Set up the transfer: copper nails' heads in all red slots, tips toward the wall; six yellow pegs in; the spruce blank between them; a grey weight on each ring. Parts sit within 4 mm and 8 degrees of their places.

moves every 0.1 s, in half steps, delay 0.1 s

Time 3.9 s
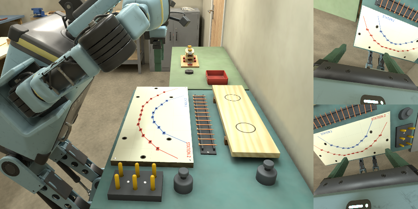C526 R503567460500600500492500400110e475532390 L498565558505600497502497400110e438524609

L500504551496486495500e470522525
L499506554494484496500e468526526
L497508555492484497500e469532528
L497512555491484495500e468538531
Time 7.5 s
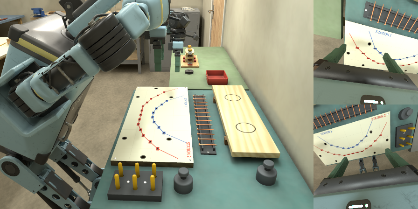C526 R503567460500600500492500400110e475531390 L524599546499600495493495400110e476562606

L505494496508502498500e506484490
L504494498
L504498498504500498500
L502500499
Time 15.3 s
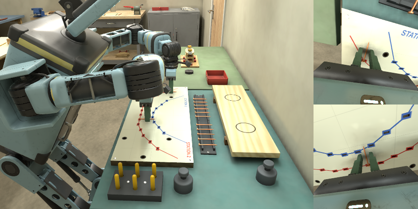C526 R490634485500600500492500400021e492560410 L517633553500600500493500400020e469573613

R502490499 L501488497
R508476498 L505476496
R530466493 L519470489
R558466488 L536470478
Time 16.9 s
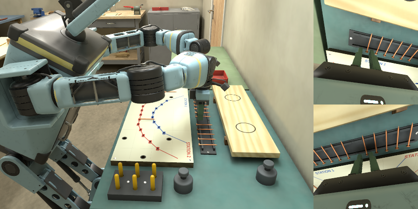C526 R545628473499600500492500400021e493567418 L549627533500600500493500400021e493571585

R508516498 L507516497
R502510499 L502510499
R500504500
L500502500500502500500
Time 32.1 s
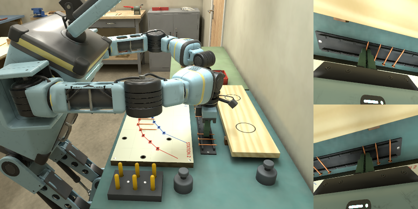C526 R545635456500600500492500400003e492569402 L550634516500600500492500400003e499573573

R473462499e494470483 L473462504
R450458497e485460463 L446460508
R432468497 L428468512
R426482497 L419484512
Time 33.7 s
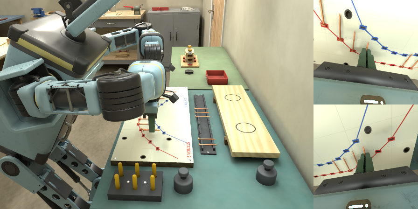C526 R494629454500600500493500400003e481559380 L495629524501600500492500400003e483569600

hold
hold
hold
R500510500 L500510500
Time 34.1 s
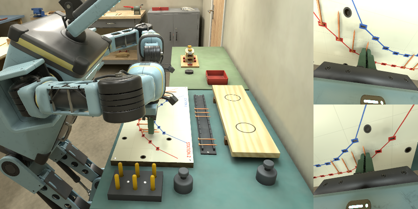C526 R494630454500600500493500400003e482559380 L495630524500600500492500400003e483570600

R498520501 L500520500
R498520501 L503520501
R500510500 L503510501
R504504500 L502504499
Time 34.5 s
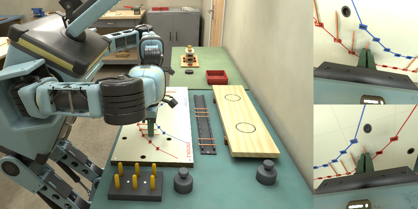C526 R494633454500600500493500400003e482561380 L495633524500600500492500400003e483572600

R506504499 L504502498
L506502499
R504502500500500500518 L504502500500498500518
hold
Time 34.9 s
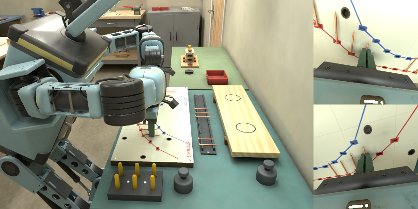C526 R494634454500600500493500400004e482561380 L496633524500600500492500400003e483572600

hold
hold
R502500499 L501500497
R504488498 L503488496
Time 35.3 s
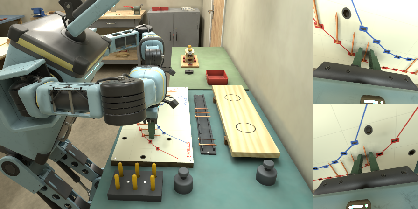C526 R495634454500600500493500400021e482562380 L496633524500600500493500400021e483572600

R508476498e496480500 L507476497e501480497
R530468497 L530468493
R555470494 L557468484
R571480491 L575478476
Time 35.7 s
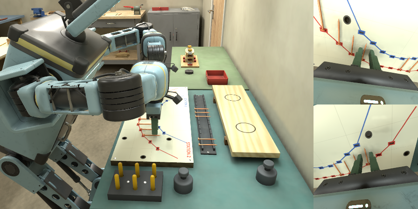C526 R501628453500600500493500400021e482558380 L502627522501600500493500400021e485568597

R574492489 L580490473
R574496492 L581498475
R574498492499500498500e511502519 L582500477e527496459
R575500491e510500522 L584500476e529496449
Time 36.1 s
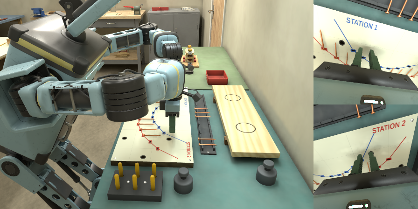C526 R517626451499600500493500400021e484560383 L520626516500600500493500400021e492568588

R577500490 L583500474e527502450
R575502491 L583502474e527504445
R574502492 L581504475e525504444
R574508492 L575508476e524508442
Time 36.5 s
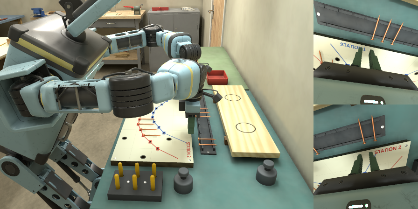C526 R534627449499600500493500400021e487561389 L538626511500600500493500400021e497568576

R569514492 L568512479e519508447
R548518495 L547518487
R526518499 L523522493
R509516500 L507518497
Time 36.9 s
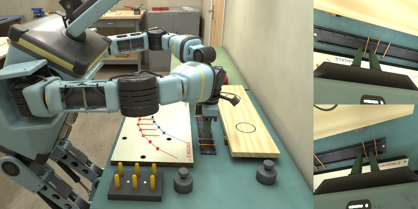C526 R545630448499600500493500400021e489565395 L549629507500600500493500400021e500571567

R502510499 L502508499
hold
L500502500
hold
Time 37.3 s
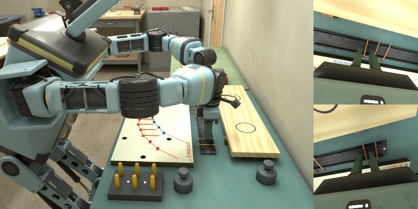C526 R545632448500600500493500400021e489566395 L549631507500600500493500400021e501571567

hold
R499510503 L501510502
R499522503 L501522502
R501522502 L501522502
R502512499 L500514500
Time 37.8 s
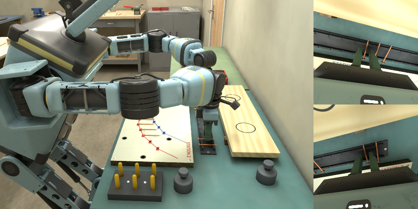C526 R545635448500600500493500400021e490568396 L549634507500600500493500400021e501573567

R500506500 L499506498500502500500
hold
hold
R500500500500500500479 L501498502500500500479
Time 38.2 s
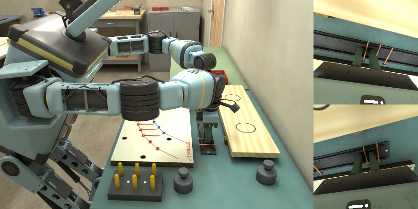C526 R545636448500600500493500400021e490568396 L549635507500600500492500400021e501574567

hold
L500500500
hold
R500498500 L500498500
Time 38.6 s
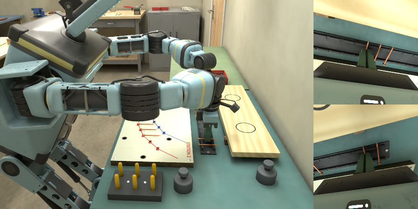C526 R545636448500600500493500400003e490568396 L549635507500600500492500400003e501574567

R500486500 L500488500
R496472500 L496474500
R479462497 L472462502
R460460495 L445458506
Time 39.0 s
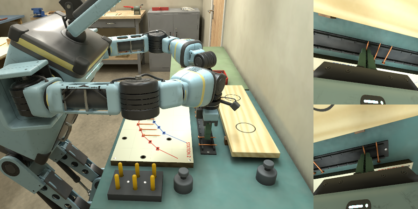C526 R544632448500600500492500400003e489565394 L548631507500600500492500400003e500571569

R445470495 L423468510e484476545
R436482495 L410484511e481484549
R432492492 L406496511e480492547
R434496491 L406500511e480496543
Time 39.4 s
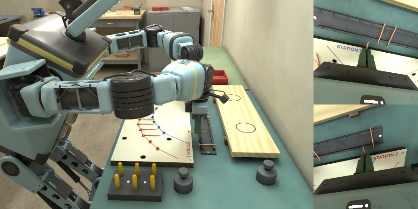C526 R532626447501600500493500400003e485562385 L531625510501600500492500400003e496568580

R435498493e479484466 L405498510e480496538
R433500494 L403500510e481498535
R432500492 L405500510e482498533
R432504492 L408502510e484498527
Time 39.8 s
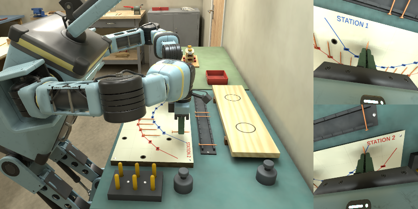C526 R517626445500600500493500400003e480559377 L510625512501600500492500400003e492567588

R435504493 L416504509e488496517
R437512492 L426512508e492504515
R454514495 L452516505499498503500e494506512
R475516499 L475516503
